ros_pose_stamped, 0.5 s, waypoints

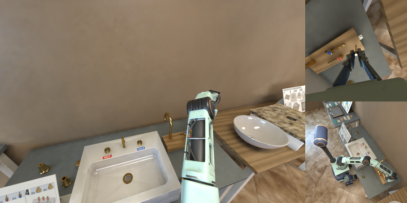R 526 -454 144, 1 1 -100, -25 -97 -1, 13. Base. Camera 7 109 764, 83 -24 -51, -28 -96 0
pose: {position: {x: 0.5256, y: -0.4544, z: 0.1445}, orientation: {x: -0.992, y: 0.128, z: -0.003, w: 0.003}}
gripper: {position: 0.0129}
base: {forward: 0.0000, left: 0.0000, turn_left: 0.000}

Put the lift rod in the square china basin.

pose: {position: {x: 0.5253, y: -0.4513, z: 0.2149}, orientation: {x: -0.992, y: 0.124, z: 0.000, w: 0.003}}
gripper: {position: 0.0000}
base: {forward: -0.0001, left: 0.0001, turn_left: 0.000}
